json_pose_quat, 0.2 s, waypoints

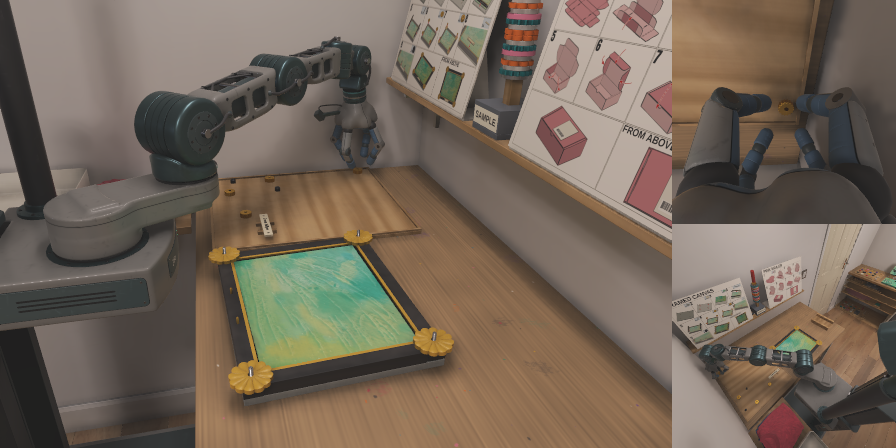R 637 472 56, 10 9 -99, 66 74 13, 52, tips 0 -35 157, 35 0 157, 0 36 157, -36 0 157. Base. Camera 256 -844 520, 21 87 -44, 97 -23 1
{"arm": {"position": [0.637, 0.472, 0.056], "rotation": [0.029, 0.359, 0.931, 0.058], "gripper": 0.052, "thumb": [0.000, -0.035, 0.157], "index": [0.035, 0.000, 0.157], "middle": [0.000, 0.036, 0.157], "ring": [-0.036, 0.000, 0.157]}, "base": [0.000, 0.000, 0.000]}

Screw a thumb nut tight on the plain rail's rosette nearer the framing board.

{"arm": {"position": [0.637, 0.472, 0.045], "gripper": 0.045, "thumb": [0.000, -0.031, 0.157], "index": [0.031, 0.000, 0.157], "middle": [0.000, 0.032, 0.157], "ring": [-0.032, 0.000, 0.157]}}
